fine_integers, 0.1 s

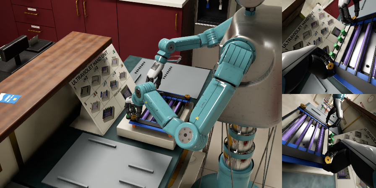R 458 -47 116, 0 -1 -100, 40 92 -1, 25, tips 14 27 124, 24 67 126, 6 68 126. L 458 204 117, 0 0 -100, -87 50 1, 23, tips 16 -29 124, 24 -66 125, 6 -67 124. Base. Camera -67 1319 1070, 33 -76 -56, -92 -39 -2
45778,-4728,11563,6373,30725,-209,2503,1411,2747,12414,2418,6696,12566,637,6804,12567,45773,20388,11745,15760,-27143,-65,2311,1573,-2876,12357,2412,-6638,12504,605,-6736,12446,0,0,0

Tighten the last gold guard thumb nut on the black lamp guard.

45998,-4675,11563,-1388,31382,-100,2450,1410,2732,12413,2393,6628,12548,637,6792,12559,45860,20454,11645,22108,-22386,-67,2185,1553,-2925,12326,2400,-6597,12497,602,-6663,12495,-1,5,0
